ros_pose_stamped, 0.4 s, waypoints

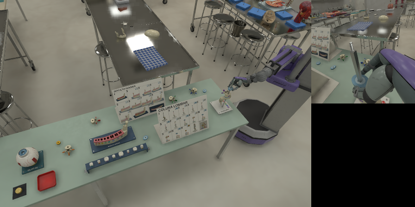R 335 629 260, 25 65 -72, 93 -37 -1, 13, tips 15 21 122, 15 66 123, 7 34 78, -8 30 71, -17 31 63. Base. Camera 198 1932 1390, 36 -54 -76, -81 -58 3
pose: {position: {x: 0.3347, y: 0.6291, z: 0.2600}, orientation: {x: -0.767, y: -0.518, z: -0.310, w: 0.215}}
gripper: {position: 0.0132}
thumb: {thumb_x: 0.0153, thumb_y: 0.0214, thumb_z: 0.1221}
index: {index_x: 0.0152, index_y: 0.0656, index_z: 0.1227}
middle: {middle_x: 0.0065, middle_y: 0.0335, middle_z: 0.0782}
ring: {ring_x: -0.0082, ring_y: 0.0303, ring_z: 0.0709}
little: {little_x: -0.0172, little_y: 0.0311, little_z: 0.0631}
base: {forward: 0.0000, left: 0.0000, turn_left: 0.000}

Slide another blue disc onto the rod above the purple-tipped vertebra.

pose: {position: {x: 0.3349, y: 0.6280, z: 0.2071}, orientation: {x: -0.768, y: -0.519, z: -0.309, w: 0.215}}
gripper: {position: 0.0001}
thumb: {thumb_x: 0.0172, thumb_y: 0.0307, thumb_z: 0.1201}
index: {index_x: 0.0162, index_y: 0.0579, index_z: 0.1217}
middle: {middle_x: 0.0065, middle_y: 0.0326, middle_z: 0.0752}
ring: {ring_x: -0.0081, ring_y: 0.0288, ring_z: 0.0666}
little: {little_x: -0.0162, little_y: 0.0310, little_z: 0.0609}
